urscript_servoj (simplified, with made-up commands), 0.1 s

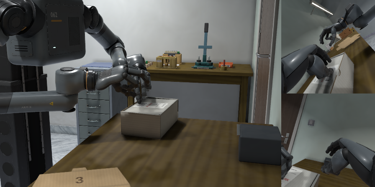R joints -20 43 -29 130 -61 -14 111, 454 -83 977, 59 57 -58, 72 -3 69, 46, tips 17 15 124, 26 78 125, 6 78 125, -13 40 67. L joints -6 65 -42 140 26 -13 12, 399 51 908, 31 -48 -82, -45 69 -57, 20, tips 17 -29 123, 25 -65 125, 6 -65 125, -13 -40 67. Torso joints 656. Base. Camera 869 -1020 1192, -39 89 -22, 92 40 -1
right: servoj([-0.3461, 0.7473, -0.5084, 2.2636, -1.0658, -0.2398, 1.9449])
right: rq_move(132)
right: set_thumb([0.017, 0.015, 0.124])
right: set_index([0.026, 0.078, 0.125])
right: set_middle([0.006, 0.078, 0.125])
right: set_ring([-0.013, 0.040, 0.067])
left: servoj([-0.1008, 1.1312, -0.7246, 2.4408, 0.4612, -0.2186, 0.2148])
left: rq_move(203)
left: set_thumb([0.017, -0.029, 0.123])
left: set_index([0.025, -0.065, 0.125])
left: set_middle([0.006, -0.065, 0.125])
left: set_ring([-0.013, -0.040, 0.067])
set_torso([0.656])
set_base([0.000, 0.000, 0.0000])

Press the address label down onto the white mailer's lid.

right: servoj([-0.3454, 0.7468, -0.5084, 2.2625, -1.0657, -0.2395, 1.9450])
right: rq_move(133)
right: set_index([0.027, 0.078, 0.125])
right: set_middle([0.006, 0.079, 0.125])
left: servoj([-0.0981, 1.1205, -0.7429, 2.4177, 0.4579, -0.2032, 0.2024])
left: rq_move(202)
left: set_ring([-0.013, -0.040, 0.066])
set_base([0.000, 0.000, -0.0002])
